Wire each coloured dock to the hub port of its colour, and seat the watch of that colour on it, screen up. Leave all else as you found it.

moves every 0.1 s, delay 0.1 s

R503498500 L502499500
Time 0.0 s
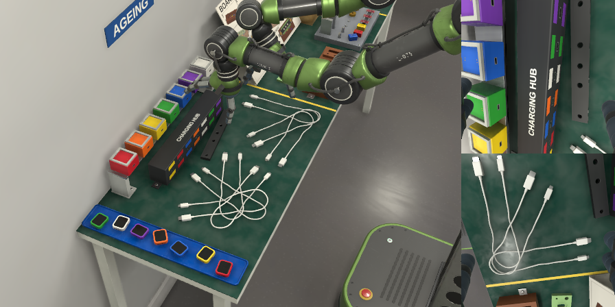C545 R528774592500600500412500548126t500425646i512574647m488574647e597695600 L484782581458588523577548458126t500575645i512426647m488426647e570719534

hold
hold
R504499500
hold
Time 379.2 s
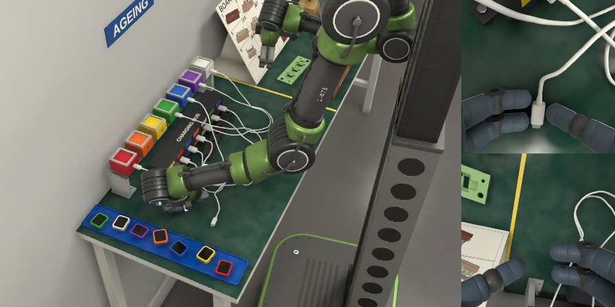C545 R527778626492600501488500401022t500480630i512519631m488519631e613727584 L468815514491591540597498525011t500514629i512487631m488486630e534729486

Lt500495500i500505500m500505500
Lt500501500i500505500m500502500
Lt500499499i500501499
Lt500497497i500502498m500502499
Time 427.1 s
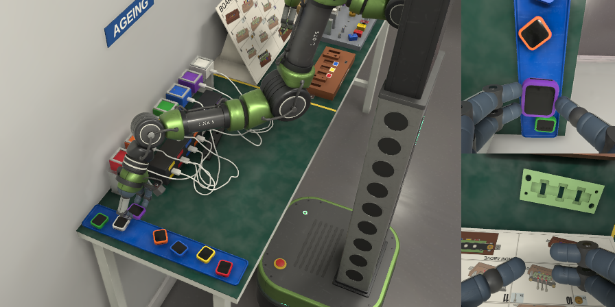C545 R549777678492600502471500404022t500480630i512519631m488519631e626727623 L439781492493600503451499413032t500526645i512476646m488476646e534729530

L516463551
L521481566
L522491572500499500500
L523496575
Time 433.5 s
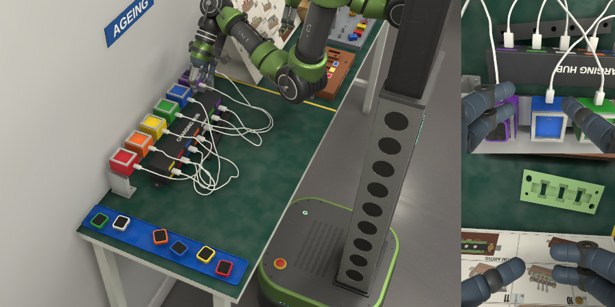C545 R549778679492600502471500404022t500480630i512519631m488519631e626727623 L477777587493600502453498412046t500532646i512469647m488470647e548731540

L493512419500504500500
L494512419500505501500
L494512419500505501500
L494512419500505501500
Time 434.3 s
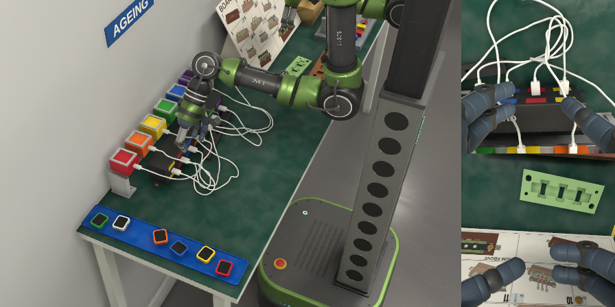C545 R549777679492600502471500404022t500480630i512519631m488519631e626727623 L471785534494600504443500418046t500532646i512469647m488470647e570730533

L493512419499505501500
L492512418500504501500
L492512418500504501500
L492512418499504500500
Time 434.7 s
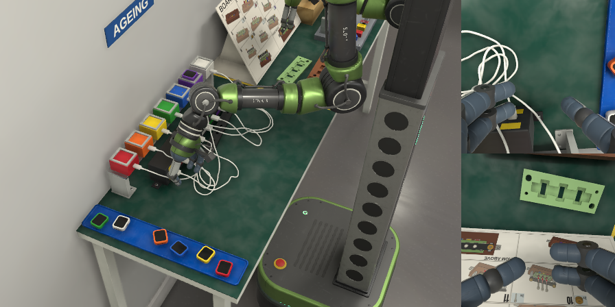C545 R549777679492600502471500404022t500480630i512519631m488519631e626727623 L469788511494600505439501421046t500532646i512469647m488470647e566730539

L492513420499504500500
L492516426499503500500
L494520435499503501500
L496527454
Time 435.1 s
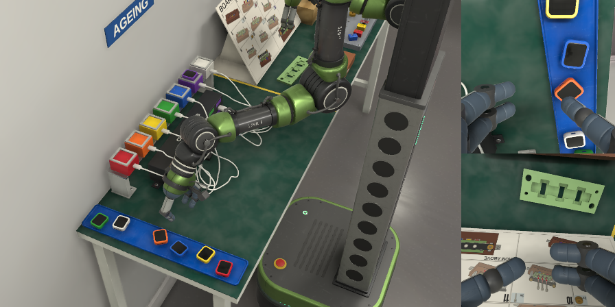C545 R549777679492600502471500404022t500480630i512519631m488519631e626727623 L467793485495600505436501423046t500532646i512469647m488470647e555731537

L498531472
L499525488
L500514496500500500500
hold
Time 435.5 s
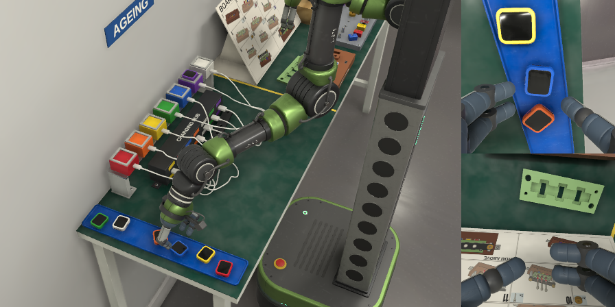C545 R549777678492600502471500404022t500480630i512519631m488519631e626727623 L466802476494600505435500424046t500532646i512469647m488470647e550731534

hold
hold
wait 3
L502499501
hold
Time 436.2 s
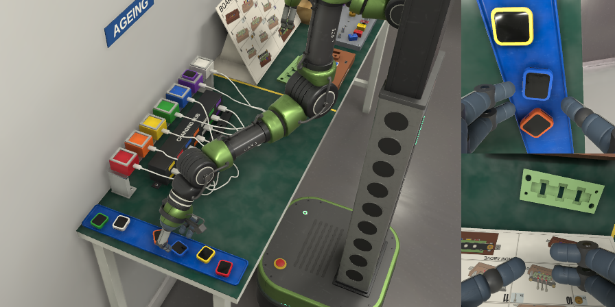C545 R549777678492600502471500404022t500480630i512519631m488519631e626727623 L466803475494600505435500424046t500532646i512469647m488470647e550731534

hold
hold
hold
L501508500
L502516500499501500500
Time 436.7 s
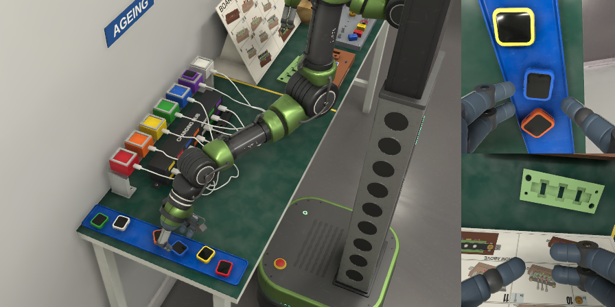C545 R549777678492600502471500404022t500480630i512519631m488519631e626727623 L466803476494600505435500424046t500532646i512469647m488470647e550731534

L502519500
L501517500
L501512500
L501509501
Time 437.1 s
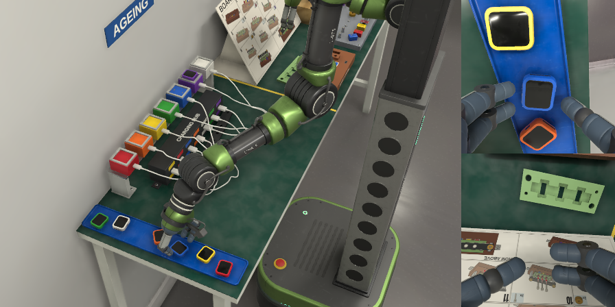C545 R549777678492600502471500404022t500480630i512519631m488519631e626727623 L466809476495600505434500425046t500532646i512469647m488470647e549731533

hold
hold
hold
L501500500t500496500i500504500m500504500
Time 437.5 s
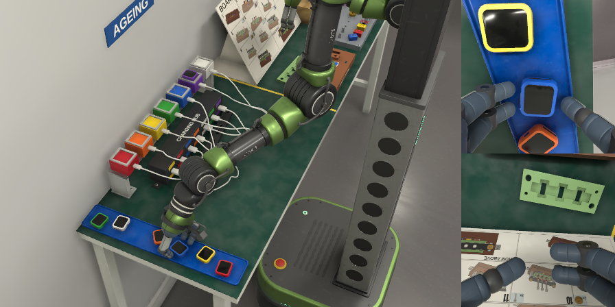C545 R549777679492600502471500404022t500480630i512519631m488519631e626727623 L466811476495600504434500425046t500532645i512469647m488470647e549731533

Lt500495500i500505500m500505500
Li500505500m500505500
Lt500495500i500505500m500505500
Lt500495500i500505500m500505500
Lt500495500i500505500m500505500
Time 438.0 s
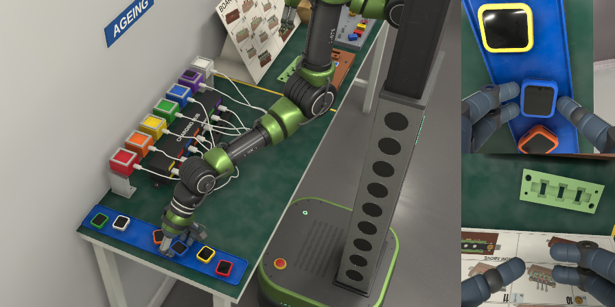C545 R549777678492600502471500404022t500480630i512519631m488519631e626727623 L466811476495600504434500425035t500527646i512474647m488475647e549731533

Lt500499500i500501500m500501500
Lt500496499i500503499m500503499
Lt500494498i500504499m500504499
Lt500493498i500505499m500506499
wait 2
L501495500m500505498
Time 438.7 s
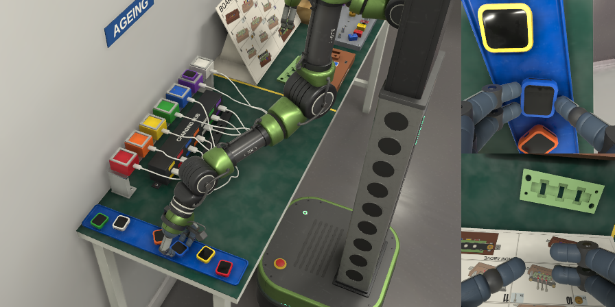C545 R549777678492600502471500404022t500480630i512519631m488519631e626727623 L466811476495600504434500425033t500525645i512475647m488476647e549731533

L501489500
L500478502
L500468507
L501463523500499500500
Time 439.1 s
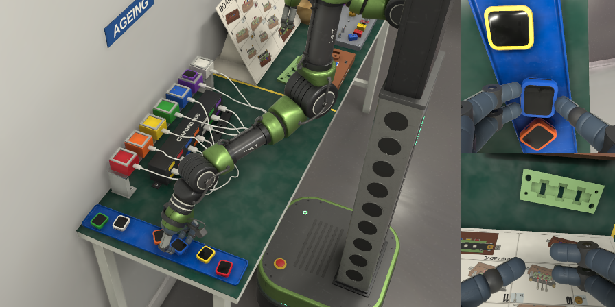C545 R549777678492600502471500404022t500480630i512519631m488519631e626727623 L466805476495600504434500425033t500525645i512475647m488476647e551731534

L501464541500498500500
L502470558500497500500
L502475569500496500500
L502479574501496500500
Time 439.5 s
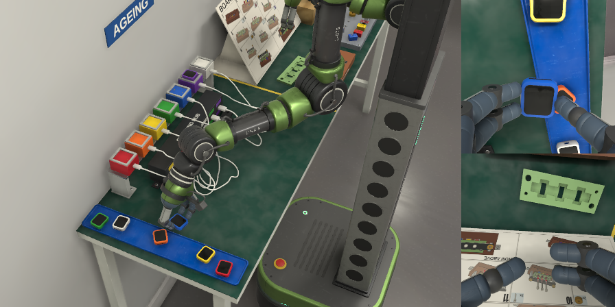C545 R549777679492600502471500404022t500480630i512519631m488519631e626727623 L466794493495600504436499423033t500525645i512475647m488476646e559731538

L502481575501496500500
L501482575501495500500
L501483575500495500500
L501483576500495500500
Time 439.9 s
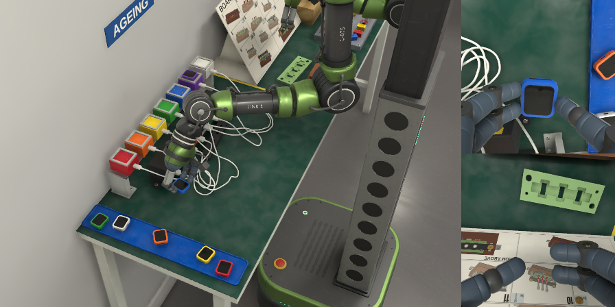C545 R549778679492600502471500404022t500480630i512519631m488519631e626727623 L466788518494600503441499419033t500525645i512475647m488476646e566730537

L501483576500495500500
L501483577501495500500
L501482576501495500500
L501482577501495499500
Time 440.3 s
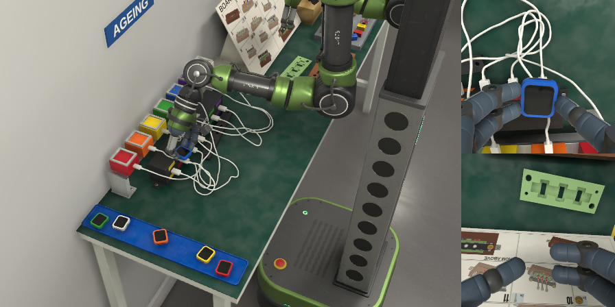C545 R549777679492600502471500404022t500480630i512519631m488519631e626727623 L467782543493600502445498416033t500525645i512475647m488476646e563731533

L501482577501495499500
L501482577501495499500
L500482577501495499500
L498484576501496499500
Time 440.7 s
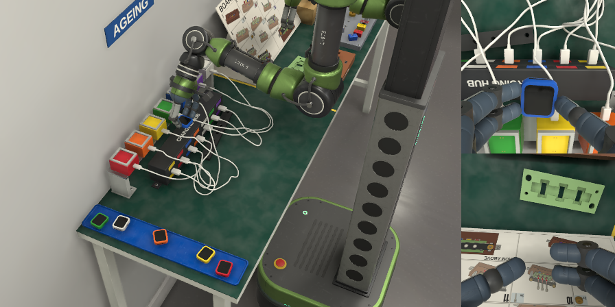C545 R549778679492600502471500404022t500480630i512519631m488519631e626727623 L467777568493600502451498413033t500525645i512475647m488476646e551731536

L495487575501496499500
L490492569501497499500
L486498561501497499500
L485506547
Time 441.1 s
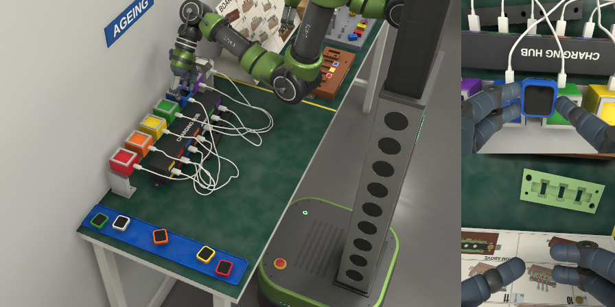C545 R549778679492600502471500404022t500480630i512519631m488519631e626727623 L464774592494600502454499411033t500525645i512475647m488476646e538729549

L488512534
L493511519
hold
L500502502
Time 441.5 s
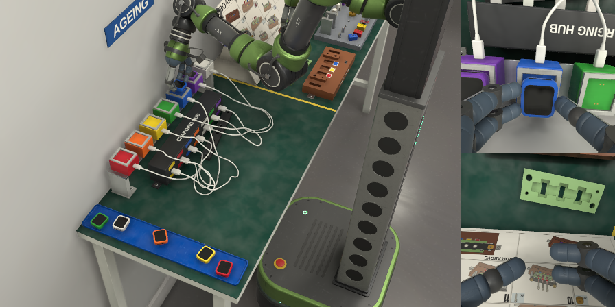C545 R549778679492600502471500404022t500480630i512519631m488519631e626726622 L460777601495600502455499411033t500525645i512475647m488476646e533727555

hold
hold
hold
L499502499499500499500
L498505498
